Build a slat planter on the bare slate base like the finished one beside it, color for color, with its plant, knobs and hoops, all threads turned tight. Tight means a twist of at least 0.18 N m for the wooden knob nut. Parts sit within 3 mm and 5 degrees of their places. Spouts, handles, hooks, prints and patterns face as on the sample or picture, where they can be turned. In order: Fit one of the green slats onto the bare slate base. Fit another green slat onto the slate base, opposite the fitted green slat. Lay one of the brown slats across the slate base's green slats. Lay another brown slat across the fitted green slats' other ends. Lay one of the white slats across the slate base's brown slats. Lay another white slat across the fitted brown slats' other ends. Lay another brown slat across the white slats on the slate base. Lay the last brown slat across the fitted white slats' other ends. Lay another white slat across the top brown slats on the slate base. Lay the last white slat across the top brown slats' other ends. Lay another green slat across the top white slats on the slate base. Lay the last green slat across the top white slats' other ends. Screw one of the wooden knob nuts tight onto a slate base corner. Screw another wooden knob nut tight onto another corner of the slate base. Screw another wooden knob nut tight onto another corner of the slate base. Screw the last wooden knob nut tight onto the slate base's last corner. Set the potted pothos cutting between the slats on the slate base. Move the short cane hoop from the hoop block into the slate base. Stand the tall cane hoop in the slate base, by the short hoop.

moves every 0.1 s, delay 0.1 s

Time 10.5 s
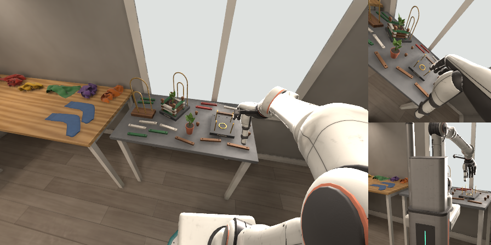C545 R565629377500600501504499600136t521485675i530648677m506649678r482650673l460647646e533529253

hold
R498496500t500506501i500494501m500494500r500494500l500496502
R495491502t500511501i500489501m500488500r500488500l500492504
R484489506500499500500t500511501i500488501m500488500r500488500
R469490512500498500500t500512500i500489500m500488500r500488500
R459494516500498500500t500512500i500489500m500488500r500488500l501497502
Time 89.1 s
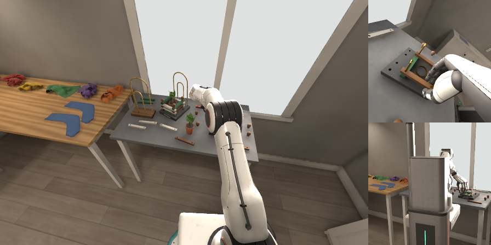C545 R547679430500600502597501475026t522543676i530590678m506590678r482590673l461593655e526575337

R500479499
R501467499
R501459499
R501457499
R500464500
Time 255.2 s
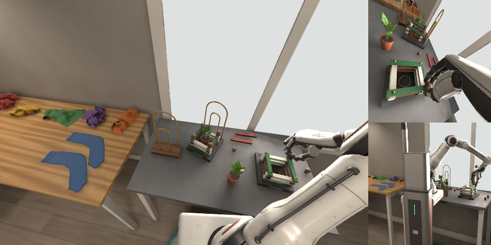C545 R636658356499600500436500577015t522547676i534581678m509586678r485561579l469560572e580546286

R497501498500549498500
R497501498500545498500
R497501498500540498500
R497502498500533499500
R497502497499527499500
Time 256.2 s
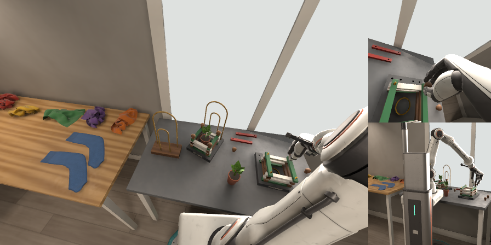C545 R635658357500600501564499577015t521549676i535582678m508587678r485561579l469560572e554532275

R498502497498510500500
R498502497499509500500
R498502496499509500500
R498502496499509500500
R498502496499509500500
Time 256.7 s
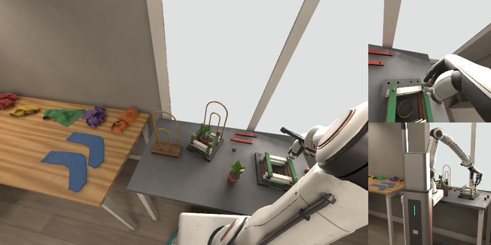C545 R635658357500600501575499566014t522549676i535582678m508587678r485561579l469560572e552532275

R498502496499510501500
R498502496499512501500
R498502497499516500500
R499502497499521500500t502518494i497488495
R499501497499524500500
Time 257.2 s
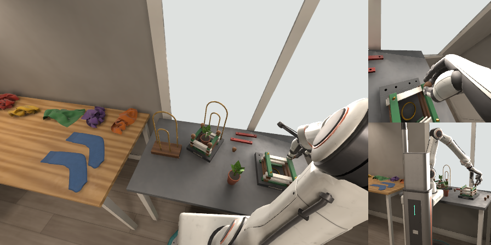C545 R635658357500600501589499547014t522549676i535583678m508587678r485561579l469560572e551532276

R499501497498533500500
R500501498498542500500
R500500498499547500500
R500500498499547500500
R500500499498548500500
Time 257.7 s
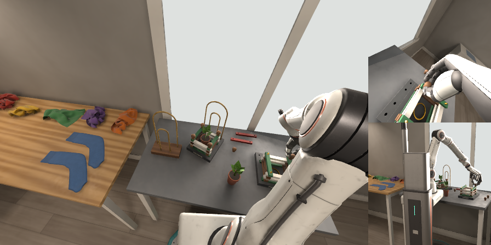C545 R635658358500600502598500481014t524549676i535583678m508586678r485561579l469560572e554535287

R500500499498549500500t499519494i497488496m500488495
R500500499499549500500
R500500499500549501500
R500499499500549501500
R501500499499550501500
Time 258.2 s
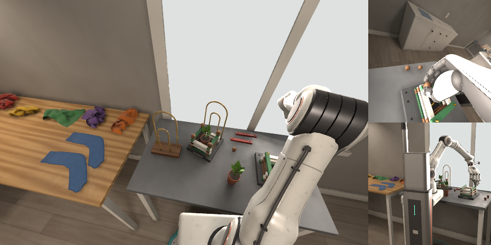C545 R636659358501600501543500410014t523548676i535582678m509586678r485561579l469560572e566548307

R501500499500550501500
R500499499501549501500
R500500499501549501500
R500500499500548501500
R500499499501548500500
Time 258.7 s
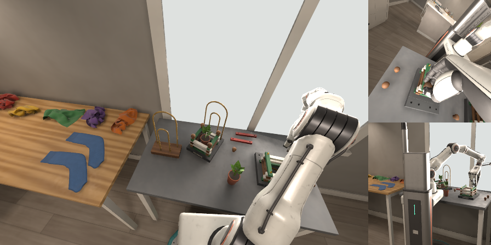C545 R636659357501600500450500413014t523548676i535582678m509586678r485561579l469560572e582565314

R500499498501548500500
R500499498501539500500
R500499499502527500500
R500499499502515500500
hold
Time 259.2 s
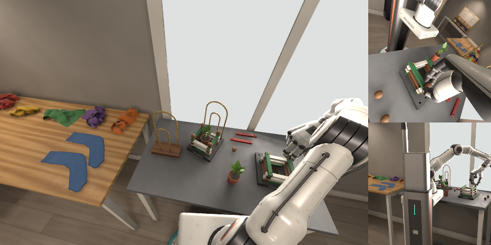C545 R636659356500600499405500470014t523548676i535582678m509586678r485561579l469560572e591566307

R500499500501500500500t499518494
hold
Rt499517495i497490497m500488495
Rt500508498i499495499m500495498
R500498499t500499500i500501500m499500500
R500498499500497499500t500499500m500501500
R500498500500495499500t500498500i500502500m500501500
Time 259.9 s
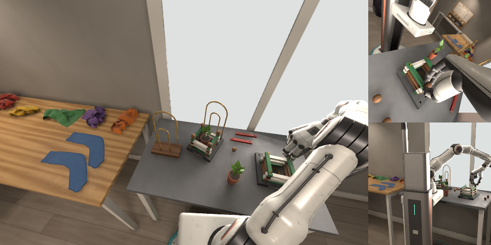C545 R636659356500600500402500478016t523548676i535583679m508587679r485561579l469560572e591566306

R500499500500489500500t500498500i500502500m500502500
R500499500500481500500t500496500i500503499m500503499
R500499500500470500500t499496500i499507499m500505499r500498506l501498505
R499499500500459500500i499508499m501504499r500498505
R498500501500454499500t499498500i499505500m501501500r500497510l501497508
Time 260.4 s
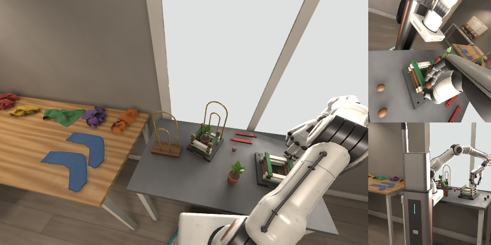C545 R637658357500600501414500450026t522543676i535588678m508592678r485560580l469559573e589568310

R498499501499451499500i499500500r500499506l500499504
R497499500499450499500m500498500r500500505
R498499500499451499500r500500503l501500502
R498498499499451499500r500500503l501500502
R497498499499451499500r500500503l501500502
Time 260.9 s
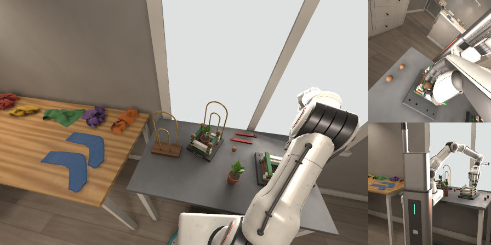C545 R636659357500600501486501401029t521541676i533592678m509592678r486558590l469557580e576559313

R497498499499451499500r500499502l500500502
R497498499499452499500r500499502l500500502
R498498499500452499500
R497499498500451500500l501499501
R497499497500451500500l501499501
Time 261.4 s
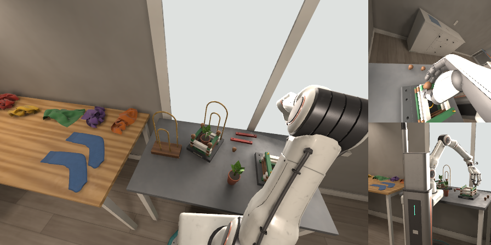C545 R636659358499600500571501429029t521541676i533592678m509592678r486557594l469556584e561543301

R497499497501451499500
R498498497501452499500
R497499498501453500500
R498499498501460500500
R498499497501469500500
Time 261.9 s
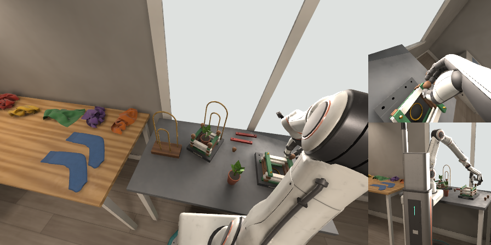C545 R635659357499600499599501514029t521541676i533592678m509592678r486557594l470555584e552533282

R498499498501475500500
R499499498501480500500
R500498499501485500500
R499499499501488500500
R499500499501490500500
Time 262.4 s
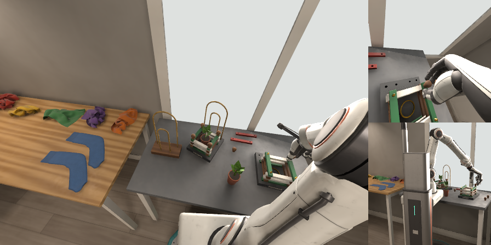C545 R635658357500600499583500556029t521541676i533592678m509592678r486557594l470555584e551532276

R499500499501491501500
R499499499501491501500
R499499500501491500500
R499499500500491500500
R499500500500491500500
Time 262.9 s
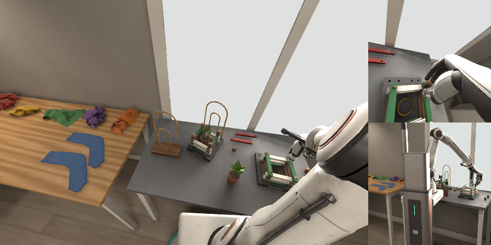C545 R635658356500600500572500570029t521541676i533592678m509592678r486557594l470555584e552532275

R499500500501490500500
R499499500501487500500
R500498499500485501500
R500498500500482501500
R500499499501477500500
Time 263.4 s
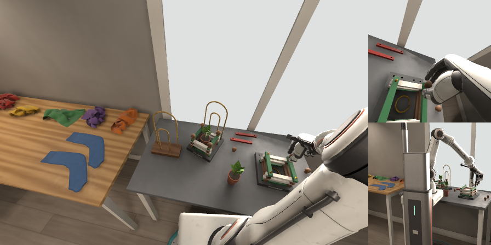C545 R635658356500600500555500584030t521541676i533592678m509593678r486557594l470555584e555532275

R500499499501470500500m500498499
R501499499501464500500
R501500499501459501500
R501500498500455501500
R502500498500452501500m500501500
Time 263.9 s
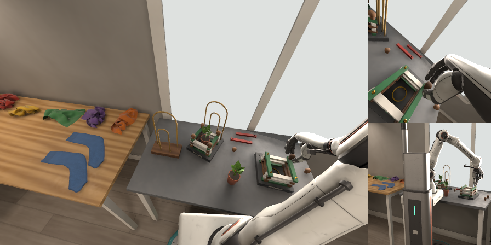C545 R635658356501600500506500600029t521541676i533592678m509591677r486557594l470555584e567537279

R502500498499453501500
R502501498499452501500
R502500499499455502500
R502500499498466502500
R500501499498478501500
